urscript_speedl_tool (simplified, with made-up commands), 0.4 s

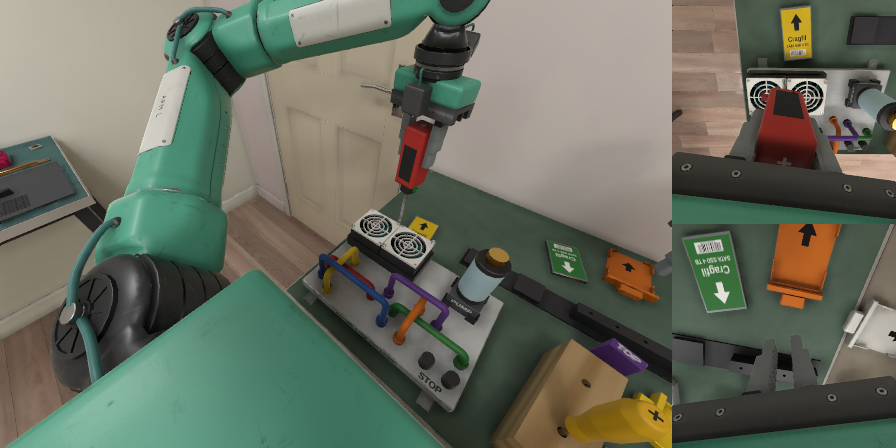R 579 359 241, 0 100 0, 94 0 -34, 16. L 137 218 383, 0 100 0, 61 0 -79, 42. Base. Camera 473, 0 71 70, 100 0 0

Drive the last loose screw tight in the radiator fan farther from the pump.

right: speedl(in_tool([0.000, 0.000, 0.000, 0.00, 0.00, 0.00]), a=5)
right: rq_move(219)
left: speedl(in_tool([0.000, 0.003, 0.001, 0.00, 0.00, 0.00]), a=5)
left: rq_move(204)
set_base([0.000, 0.000, 0.000])
